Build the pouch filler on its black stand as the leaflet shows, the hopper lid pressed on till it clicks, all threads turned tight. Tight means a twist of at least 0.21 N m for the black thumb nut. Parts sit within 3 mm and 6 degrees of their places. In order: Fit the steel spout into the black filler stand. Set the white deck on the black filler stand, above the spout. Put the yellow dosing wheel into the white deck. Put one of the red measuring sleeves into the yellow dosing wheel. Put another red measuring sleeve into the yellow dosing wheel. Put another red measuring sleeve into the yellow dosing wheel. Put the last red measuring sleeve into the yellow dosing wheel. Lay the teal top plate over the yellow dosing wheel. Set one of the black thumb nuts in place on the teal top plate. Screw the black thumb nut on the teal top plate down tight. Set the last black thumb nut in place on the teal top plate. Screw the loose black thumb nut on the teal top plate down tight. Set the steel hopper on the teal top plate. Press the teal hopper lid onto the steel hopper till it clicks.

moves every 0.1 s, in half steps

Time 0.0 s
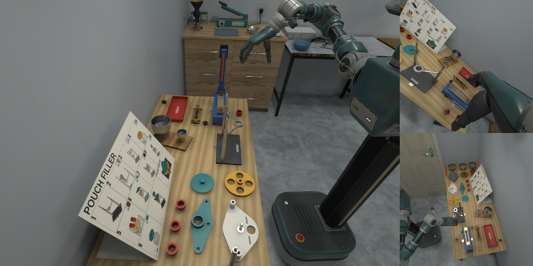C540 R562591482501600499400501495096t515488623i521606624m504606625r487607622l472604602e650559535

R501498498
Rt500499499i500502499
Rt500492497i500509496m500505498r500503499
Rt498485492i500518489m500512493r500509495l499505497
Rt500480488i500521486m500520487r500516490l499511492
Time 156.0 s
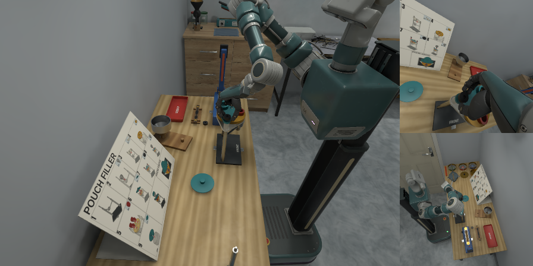C540 R527616415500600500418500558030t514524624i524569625m506569625r490540566l478539559e541535474

R497500528
R484500527e511504534
R489500505
R499500480t501502500
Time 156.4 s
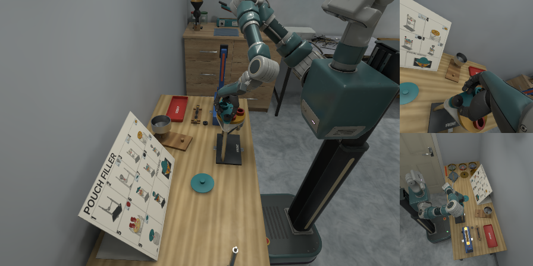C540 R525616419500600500418500558033t513521625i524569625m506569625r490541566l478539559e543535479

R496500466t502504500
R485500467t504504500
R476498479t506505500
R474498486t506507499
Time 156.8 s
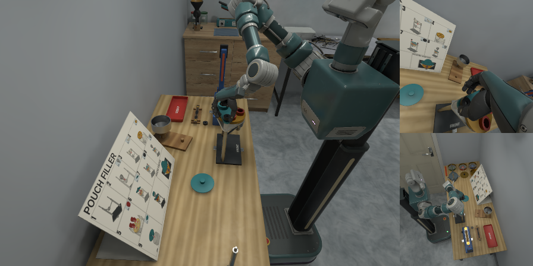C540 R523617414500600500418500558035t513519625i524569625m506569625r490541566l478539559e541535474

R505498470t505509499
R539500451t502509499
R539500468t499502499
R516500504t498498500
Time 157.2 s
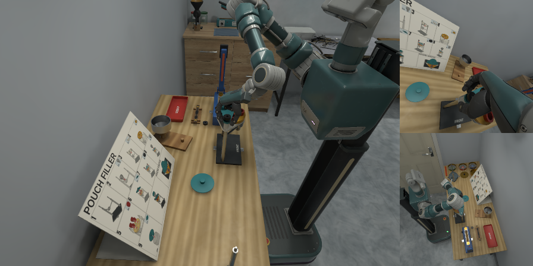C540 R526616407499600501418499558028t517528624i524569625m506573626r490541566l478539559e539534467

R510500531t498497500
R519500534m499496499
R526500531m499495499e513494528
R525498527m500494498e515494527
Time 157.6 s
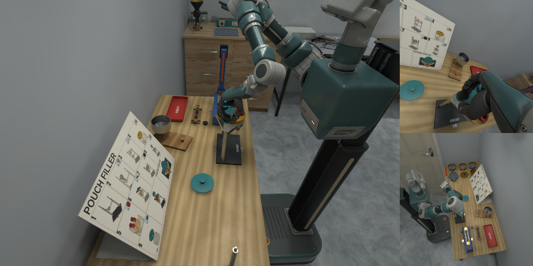C540 R529616414499600500418500558031t516525624i524573626m506570625r490541566l478539559e541534472

R531500517e511494518
R528500512i499495499m501500500e506496509
R489500515i499493499m500502501
R448500521
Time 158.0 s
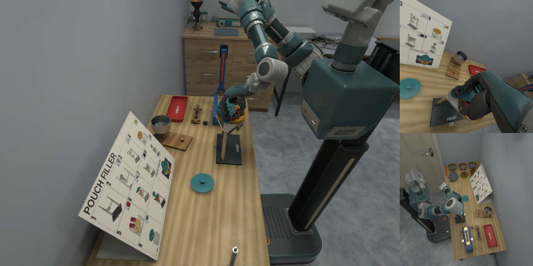C540 R529616418500600500419500558029t516525624i523569625m507569625r490541566l478539559e543533476

R454500507
R485500483i500501500
R496498466
R487500466
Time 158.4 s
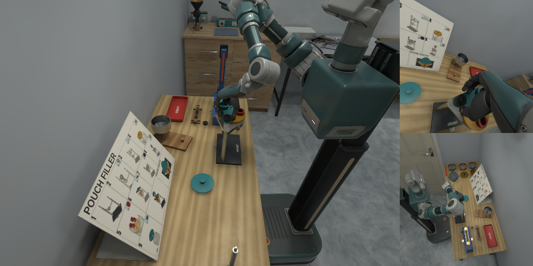C540 R525617416500600500418500558033t511521624i523569625m506569625r490541566l478539559e542535476

R474500478t506503500
R474500486t506506500
R507498469t505508500
R541498451t502508499
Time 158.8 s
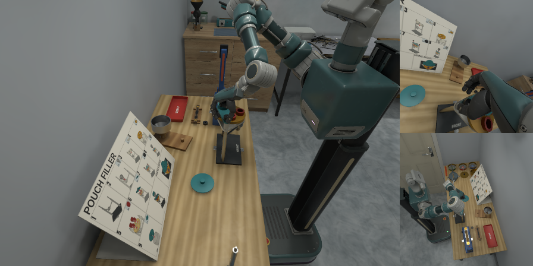C540 R523617410500600500419500558029t517525625i523569625m506569625r490541566l478539559e540536472

R537498468t500503500e499486463
R514498505t498499500
R510500531t498498500
R521500534t498498500m499497499
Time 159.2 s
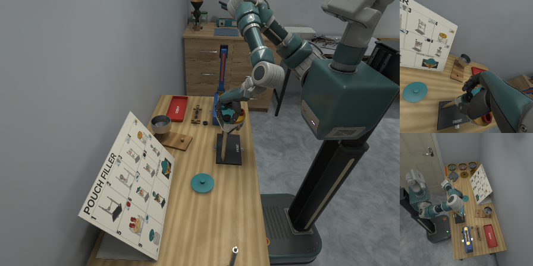C540 R526617411500600500418500558031t516525624i523569625m507573626r490541566l478539559e540534469

R527500533m499495499
R526500529
R529500517m499496499
R527500510i499495500m500500499
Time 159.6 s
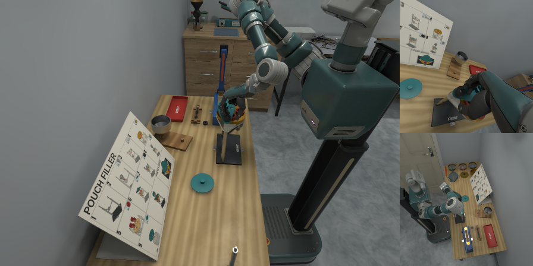C540 R531616416500600500419500558031t515525624i524574626m506568625r490541566l478539559e542534475

R489500515i499494500m500501500
R450500523i499493499
R455500509m500501501
R485500483i501500500
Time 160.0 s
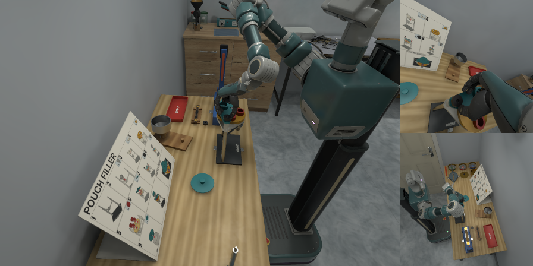C540 R525617419501600500419500558031t512522624i523567625m506569625r490541566l478539559e543536480

R496498466i501502500
R487498464t504502500e491496471
R476498477t506503500i500501500e494498485
R471500491t507506500e498504499
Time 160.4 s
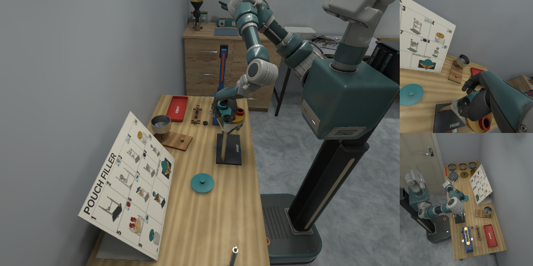C540 R522616413500600500418500558035t514519625i524569625m506569625r490541566l478539559e541536474

R479500499t506508499
Rt503509499
R500498500t500508499
Rt499504499
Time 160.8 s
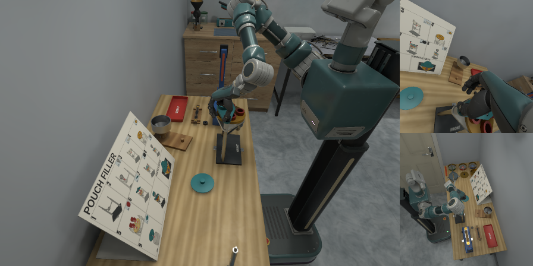C540 R519617414500600500419500558027t519527624i524569625m506569625r490541566l478539559e540536475

R508500492t498502499
R531500468t497500500
R551500448t497498500
R537498468t497497501
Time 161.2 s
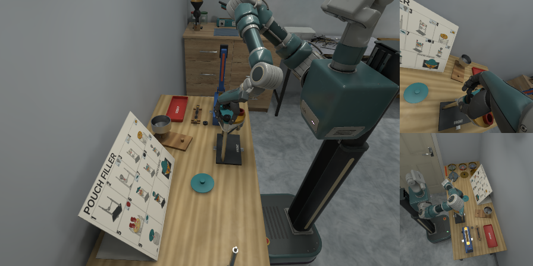C540 R526617407500600500418499558028t516528624i524569625m506572626r490541566l478539559e539535468

R512498507t499497501
R510500531t499497500
R519500534t500498500m500496498
R524500531m499495498
